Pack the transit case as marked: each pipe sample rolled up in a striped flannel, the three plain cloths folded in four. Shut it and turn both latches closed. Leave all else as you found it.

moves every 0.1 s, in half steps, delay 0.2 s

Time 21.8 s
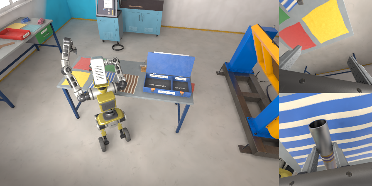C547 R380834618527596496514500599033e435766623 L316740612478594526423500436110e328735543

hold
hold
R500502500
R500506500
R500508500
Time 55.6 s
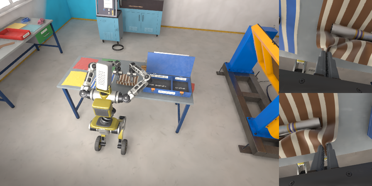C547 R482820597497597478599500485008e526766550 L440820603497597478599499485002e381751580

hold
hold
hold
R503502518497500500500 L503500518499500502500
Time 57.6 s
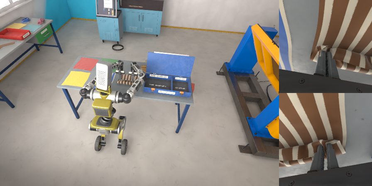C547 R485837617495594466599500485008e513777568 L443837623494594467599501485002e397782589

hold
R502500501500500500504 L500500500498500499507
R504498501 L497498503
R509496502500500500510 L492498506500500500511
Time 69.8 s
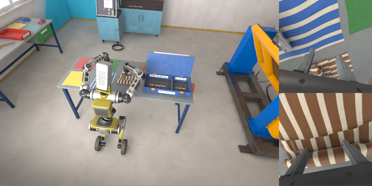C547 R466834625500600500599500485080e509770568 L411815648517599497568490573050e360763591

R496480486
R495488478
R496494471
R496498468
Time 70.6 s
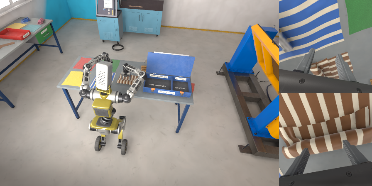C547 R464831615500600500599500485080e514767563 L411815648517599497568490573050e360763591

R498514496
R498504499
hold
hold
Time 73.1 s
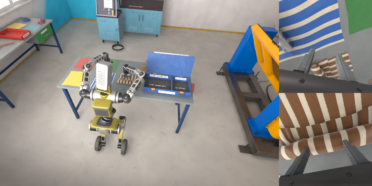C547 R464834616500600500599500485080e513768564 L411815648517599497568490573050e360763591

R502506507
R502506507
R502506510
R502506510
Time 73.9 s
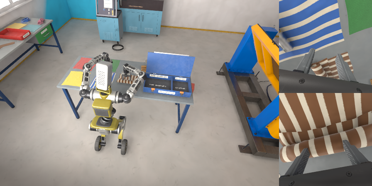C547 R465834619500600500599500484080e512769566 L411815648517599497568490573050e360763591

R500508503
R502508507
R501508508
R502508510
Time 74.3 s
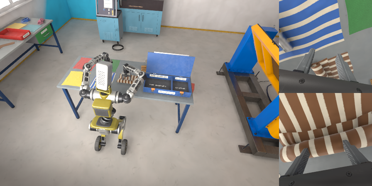C547 R465834620500600500599500485080e512769566 L411815648517599497568490573050e360763591

R502508510
R501508508
R502508507
hold
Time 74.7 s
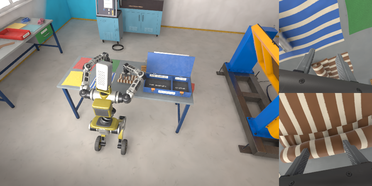C547 R465834622500600500599500485080e511770567 L411815648517599497568490573050e360763591

hold
hold
hold
R502510504
R502512507
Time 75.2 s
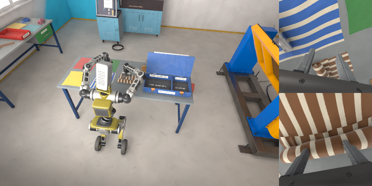C547 R465834622500600500599500485080e511770567 L411815648517599497568490573050e360763591

R501512508
R502512507
hold
hold
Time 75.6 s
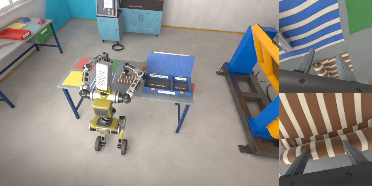C547 R466834624500600500599500484080e510770568 L411815648517599497568490573050e360763591

hold
R502512501
R502512504
R502512507
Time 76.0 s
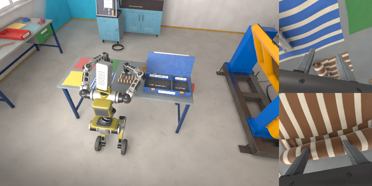C547 R466834624500600500599500485080e510770568 L411815648517599497568490573050e360763591

R502512507
R500512506
hold
hold
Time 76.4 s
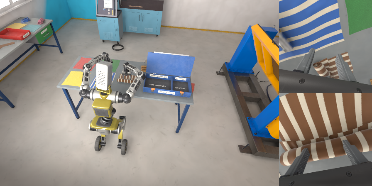C547 R466834626500600500599500485080e509771569 L411815648517599497568490573050e360763591

hold
hold
hold
hold
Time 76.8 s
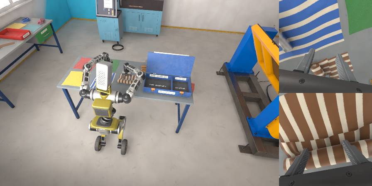C547 R466835626500600500599500485080e509771569 L411815648517599497568490573050e360763591

hold
hold
hold
hold
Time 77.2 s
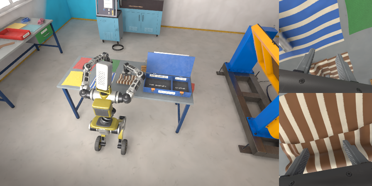C547 R466835626500600500599500485080e509771569 L411815648517599497568490573050e360763591

hold
hold
hold
hold
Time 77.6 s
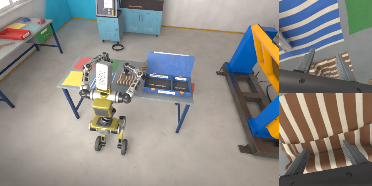C547 R466835626500600500599500485080e509771569 L411815648517599497568490573050e360763591

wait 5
R500484497500500500489
R499468492500504500482
R499470483500514500500
R498480475500524500494
R496488471500530500500
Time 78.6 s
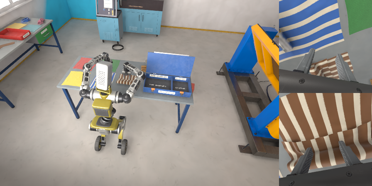C547 R466831625500600500598500482062e510769567 L411815648517599497568490573050e360763591

R494492466500532500496
R496498468500532500500
R496500471500532500497
R495500472500532500500
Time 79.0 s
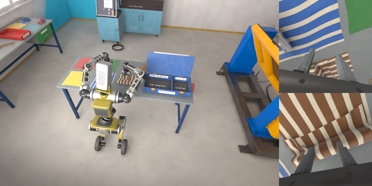C547 R465828618500600501592500460052e513766563 L411815648517599497568490573050e360763591

R495500472498530499497
R496504473498530499500
R497506476500528500500
R499502486499518502500
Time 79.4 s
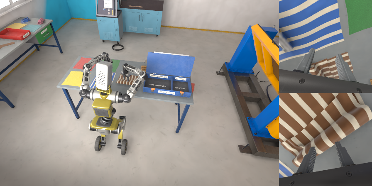C547 R464829611501600500579500439046e514763561 L411815648517599497568490573050e360763591

R500500497
R500500500500500500500
hold
R500500500
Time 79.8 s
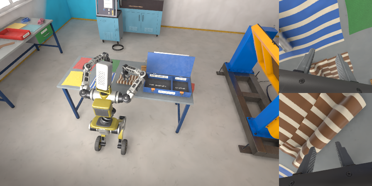C547 R464829609500600500572500431046e515763560 L411815648517599497568490573050e360763591

hold
R498504493
R496510486
R498512487
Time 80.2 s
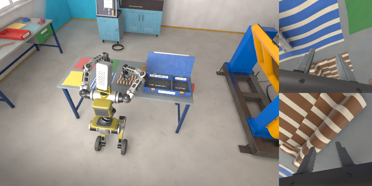C547 R463830608500600500572500431046e515763560 L411815648517599497568490573050e360763591

R499514492
R500516494
R500516497e499500502
R500510500e497498500
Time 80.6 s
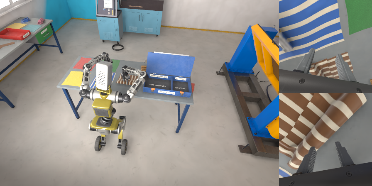C547 R463833606500600500572500431046e516764560 L411815648517599497568490573050e360763591

hold
hold
hold
R500502500
R500504500
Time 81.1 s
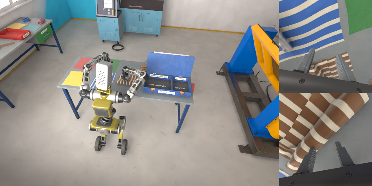C547 R463834606500600500572500431046e516764560 L411815648517599497568490573050e360763591

R500504500
R500506500
R500506503
R502506507
R502506510
R502506510
R502506510
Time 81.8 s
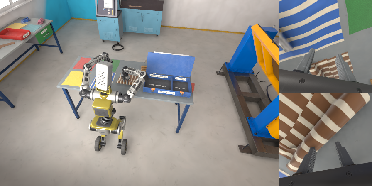C547 R463834607500600501572501431046e515764560 L411815648517599497568490573050e360763591

R502506510
R502506510
R502506513
R501506511
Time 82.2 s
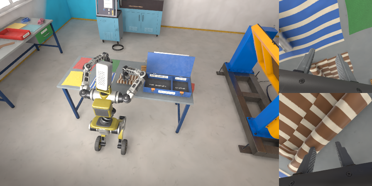C547 R463834610500600501572501431046e515765561 L411815648517599497568490573050e360763591

R502506510
R504506511
R504506511
R504506511
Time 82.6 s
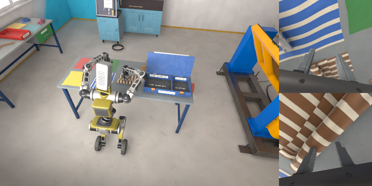C547 R464834612500600501572501431046e514765562 L411815648517599497568490573050e360763591

R502506510
R502506510
R504506511
R502506510
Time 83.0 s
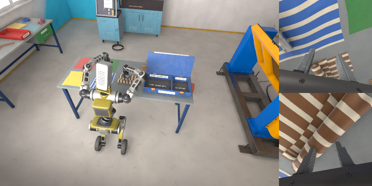C547 R464834615500600501572501431046e513766563 L411815648517599497568490573050e360763591

hold
hold
hold
hold
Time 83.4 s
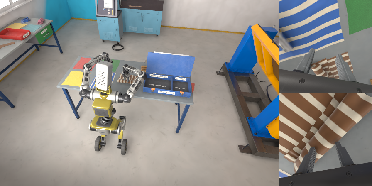C547 R464834616500600500572501431046e512766564 L411815648517599497568490573050e360763591

R502506504
R502506510
R504506511
R502506510
R502506510
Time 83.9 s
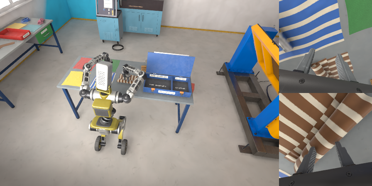C547 R464834618500600500572501431046e512767565 L411815648517599497568490573050e360763591

R502506513
R502506513
R502506513
R502504513
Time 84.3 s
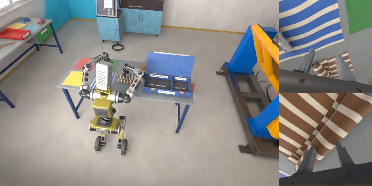C547 R465834620500600500572500431047e510767566 L411815648517599497568490573050e360763591

R502506513
R502506513
R502506513
hold
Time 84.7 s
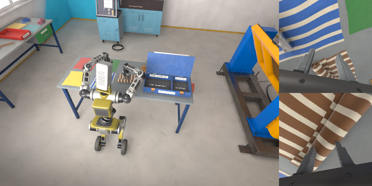C547 R465834622500600500572500431046e509768567 L411815648517599497568490573050e360763591

hold
hold
R502506504
R502506507
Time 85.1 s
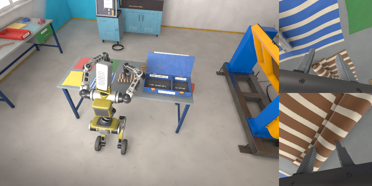C547 R465834623500600500572500431046e509768567 L411815648517599497568490573050e360763591

R502508510
R502508513
R504508514
R504508514
